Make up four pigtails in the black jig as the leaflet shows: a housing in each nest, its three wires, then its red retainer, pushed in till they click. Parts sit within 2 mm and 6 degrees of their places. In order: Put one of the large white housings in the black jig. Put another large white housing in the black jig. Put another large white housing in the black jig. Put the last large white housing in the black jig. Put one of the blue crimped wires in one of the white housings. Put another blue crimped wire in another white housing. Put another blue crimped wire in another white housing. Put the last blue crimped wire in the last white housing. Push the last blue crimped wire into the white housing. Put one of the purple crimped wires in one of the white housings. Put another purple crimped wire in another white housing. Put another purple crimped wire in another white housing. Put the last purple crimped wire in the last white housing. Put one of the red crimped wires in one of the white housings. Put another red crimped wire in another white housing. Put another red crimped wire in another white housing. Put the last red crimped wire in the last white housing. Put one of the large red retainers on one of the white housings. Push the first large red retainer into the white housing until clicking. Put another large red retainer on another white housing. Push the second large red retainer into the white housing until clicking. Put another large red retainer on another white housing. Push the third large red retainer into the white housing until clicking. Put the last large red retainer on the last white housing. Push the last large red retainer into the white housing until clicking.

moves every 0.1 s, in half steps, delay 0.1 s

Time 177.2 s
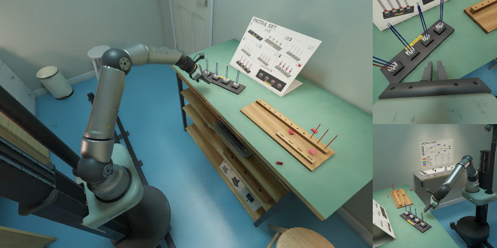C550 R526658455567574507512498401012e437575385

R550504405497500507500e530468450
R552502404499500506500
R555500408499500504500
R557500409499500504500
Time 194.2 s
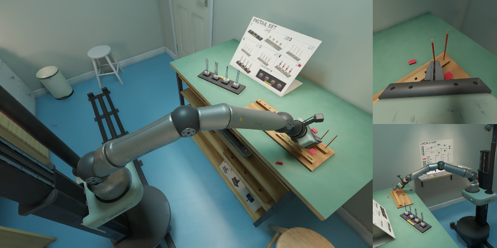C550 R629660354583556501500500400002e495601337

hold
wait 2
R500490500
R498478500
R498472500
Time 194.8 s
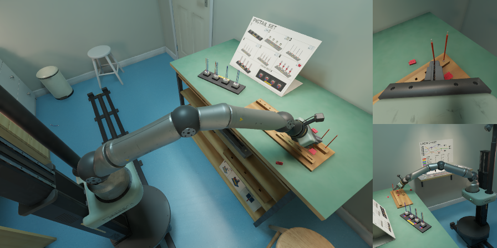C550 R629658354583556501500500400002e495600337

R496474501
R483474508
R463474519
R438482536
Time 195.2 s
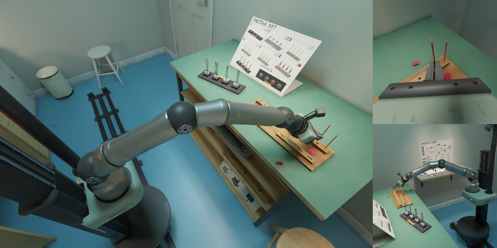C550 R625652356583556501500501400002e491593338

R417494551
R408500558498500502500
R406500558
R406502558
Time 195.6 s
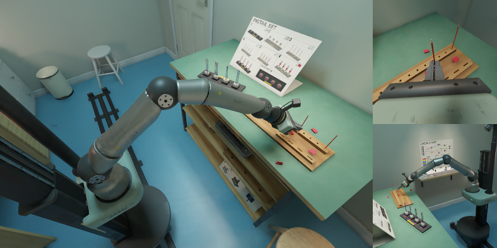C550 R606651368582557501501500400002e476580354

R406500558
R408500558
R410500563
R418502574498500502500
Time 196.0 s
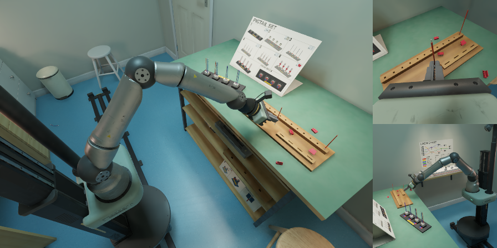C550 R585651381582557501501500400002e458575371

R426502582
R431502585
R434500589500500502500
R436502590e448504534
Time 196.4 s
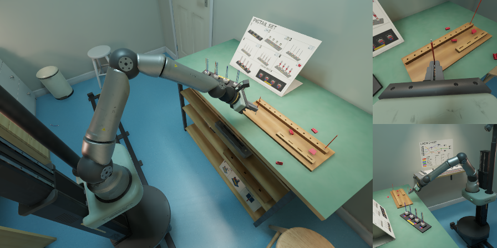C550 R570651399581558501501500400002e444575382

R436502590e450508532
R436500590
R441500591498500502500
R452500597
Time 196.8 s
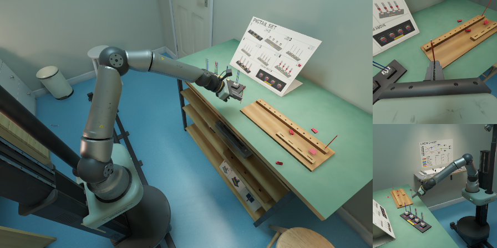C550 R556651419581559501501500400002e433577388

R464502602
R471502607
R475500606
R477500606
